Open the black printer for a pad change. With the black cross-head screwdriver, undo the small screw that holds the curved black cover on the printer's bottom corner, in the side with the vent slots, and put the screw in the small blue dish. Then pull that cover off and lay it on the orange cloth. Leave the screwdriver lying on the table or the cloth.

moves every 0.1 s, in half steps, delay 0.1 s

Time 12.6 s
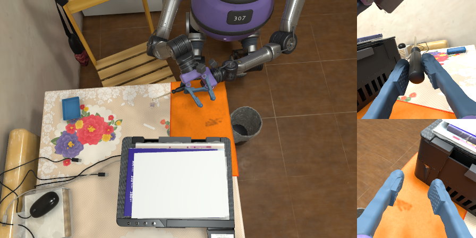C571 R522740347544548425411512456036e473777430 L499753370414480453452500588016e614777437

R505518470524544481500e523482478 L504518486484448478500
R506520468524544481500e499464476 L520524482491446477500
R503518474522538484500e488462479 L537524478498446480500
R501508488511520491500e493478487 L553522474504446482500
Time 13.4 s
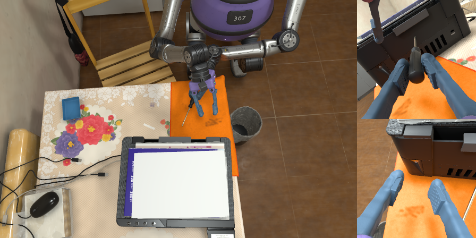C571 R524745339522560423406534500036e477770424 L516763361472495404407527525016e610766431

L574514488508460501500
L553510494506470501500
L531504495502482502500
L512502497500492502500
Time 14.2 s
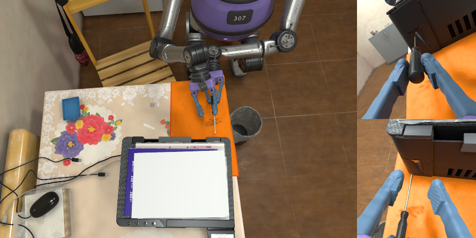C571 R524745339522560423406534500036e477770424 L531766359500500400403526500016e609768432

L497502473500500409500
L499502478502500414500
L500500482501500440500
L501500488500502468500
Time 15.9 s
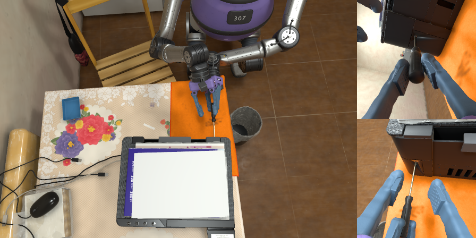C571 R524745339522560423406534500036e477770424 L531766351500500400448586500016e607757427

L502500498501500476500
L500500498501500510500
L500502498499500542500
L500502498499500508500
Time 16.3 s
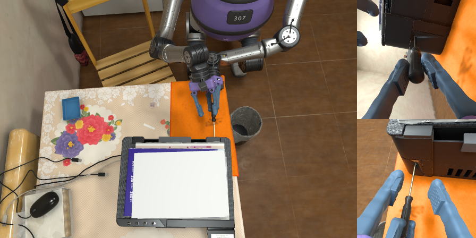C571 R524745339522560423406534500036e477770424 L531766351500500400452588500016e608757427

L502500498500500466500
L502500498501500488500
L500500498501500526500
L500500496500500520500
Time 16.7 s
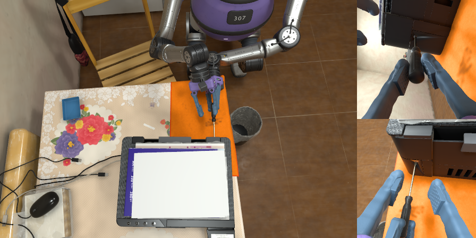C571 R524745339522560423406534500036e477770424 L531766351499500400453588500016e608757427

L500500496500498496500
L500500496499498490500
L500500496501500494500
hold
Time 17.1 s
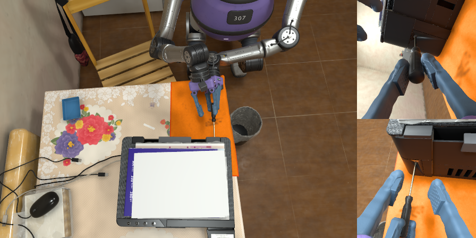C571 R524745339522560423406534500036e477770424 L531766351500500400448585500016e607758427

hold
L500500498
L502500502
hold
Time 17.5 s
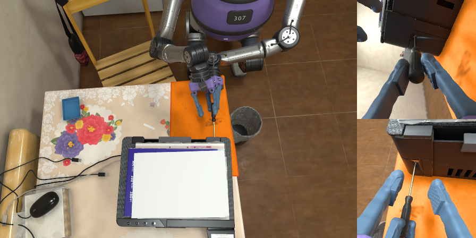C571 R524745339522560423406534500036e477770424 L531766351500500400449586500016e608757427

L498500500
L498500498
L498500496
hold
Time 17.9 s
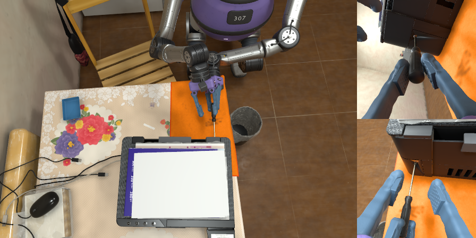C571 R524745339522560423406534500036e477770424 L531766351500500400449586500016e608757427

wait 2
L500500498
L500500502
hold
L500500500
L498500496
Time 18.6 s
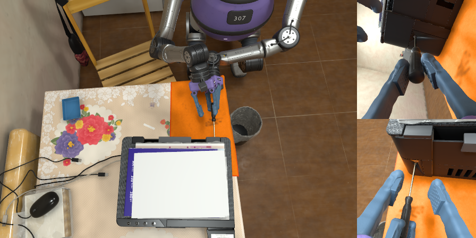C571 R524745339522560423406534500036e477770424 L531766351500500400449586500016e608757427

L498500496
L500500496
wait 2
L500498498
L500498502
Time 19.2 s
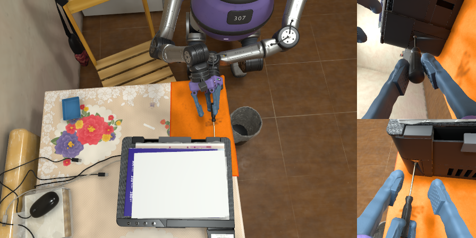C571 R524745339522560423406534500036e477770424 L530766351500500400449586500016e607757427

hold
L500500500
L500500496
L498500496
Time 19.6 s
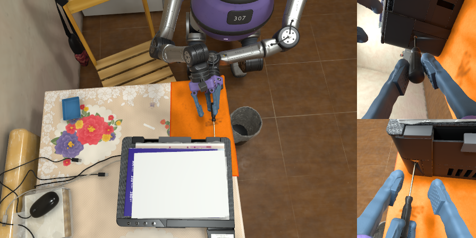C571 R524745339522560423406534500036e477770424 L530766351500500400449586500016e607757427

hold
L500500496
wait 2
L500500496500500486500
L500500498499500478500
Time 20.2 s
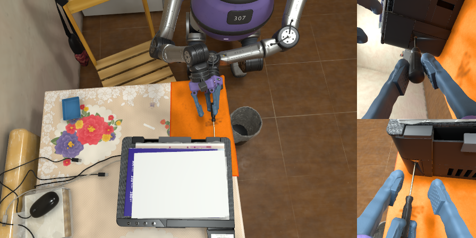C571 R524745339522560423406534500036e477770424 L530766351500500400449586500016e607757427

L500500500499500510500
L498498502499500540500
L500500500499500508500
L500502500500500466500
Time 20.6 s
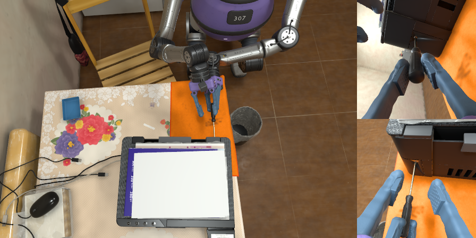C571 R524745339522560423406534500036e477770424 L530766351500500400443582500016e607758428

L500500500500500486500
L500498500501500526500
L500498500502500520500
L500500498500500496500
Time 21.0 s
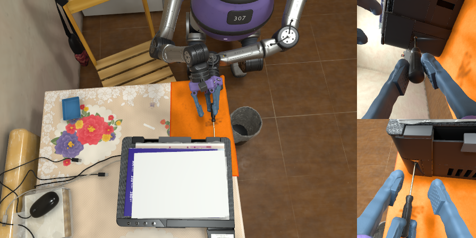C571 R524745339522560423406534500036e477770424 L530766351500500400446584500016e607758428

L500500498499500490500
hold
hold
L502498498
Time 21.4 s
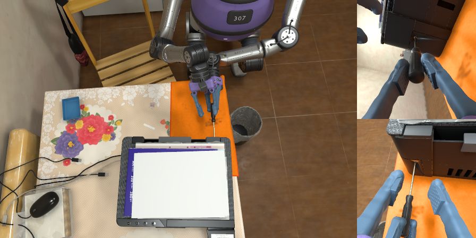C571 R524745339522560423406534500036e477770424 L530766350500500400449586500016e607757428

L504496498499500508500
L504496498499500546500
L502500498500500589500
L502502498500500609500e496538518
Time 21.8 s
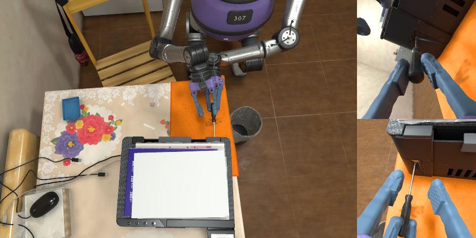C571 R524745339522560423406534500036e477770424 L531765350499500400430571501016e608759428

L502500498499500613500
L502500498499500613500
L500502498501498613500
L500502498501498615500
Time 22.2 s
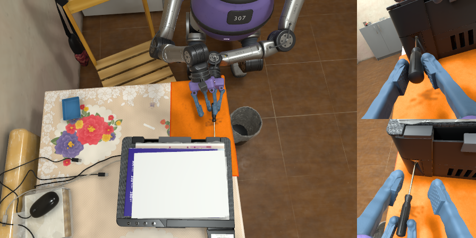C571 R524745339522560423406534500036e477770424 L531765350500500400401485500016e606770434

L500500498499500615500
L502500498499500613500
L500500498501500613500
L500500500501500613500e488516517
